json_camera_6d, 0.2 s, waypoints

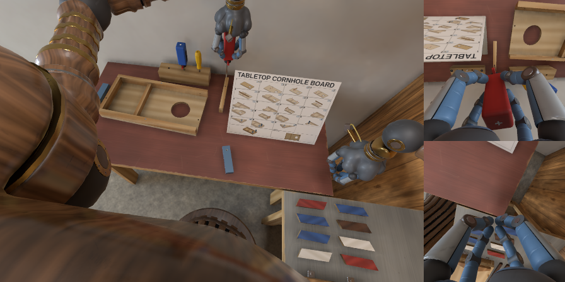R 467 114 744, 0 45 90, 84 49 -24, 11, tips 0 -15 179, 16 0 179, 0 15 179, -16 0 179. L 70 -357 806, -2 42 91, -82 51 -26, 47, tips 0 32 178, 27 -5 176, -8 -35 178, -40 5 179. Base. Camera 877, 0 -44 -90
{"right": {"position": [0.467, 0.114, 0.744], "rotation": [0.543, -0.752, 0.372, 0.840, 0.485, -0.244], "gripper": 0.011, "thumb": [0.000, -0.015, 0.179], "index": [0.016, 0.000, 0.179], "middle": [0.000, 0.015, 0.179], "ring": [-0.016, 0.000, 0.179]}, "left": {"position": [0.070, -0.357, 0.806], "rotation": [0.575, 0.746, -0.335, -0.818, 0.515, -0.257], "gripper": 0.047, "thumb": [0.000, 0.032, 0.178], "index": [0.027, -0.005, 0.176], "middle": [-0.008, -0.035, 0.178], "ring": [-0.040, 0.005, 0.179]}, "base": [0.000, 0.000, 0.000]}

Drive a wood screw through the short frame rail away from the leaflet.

{"right": {"position": [0.467, 0.114, 0.744], "rotation": [0.543, -0.753, 0.372, 0.839, 0.486, -0.243], "gripper": 0.011, "thumb": [0.000, -0.015, 0.178], "index": [0.016, 0.000, 0.179], "middle": [0.000, 0.015, 0.178], "ring": [-0.016, 0.000, 0.179]}, "left": {"position": [0.110, -0.369, 0.834], "rotation": [0.575, 0.749, -0.330, -0.818, 0.519, -0.247], "gripper": 0.032, "thumb": [0.000, 0.009, 0.166], "index": [0.001, 0.004, 0.161], "middle": [-0.014, -0.001, 0.159], "ring": [0.006, -0.005, 0.149]}, "base": [0.000, 0.000, 0.000]}
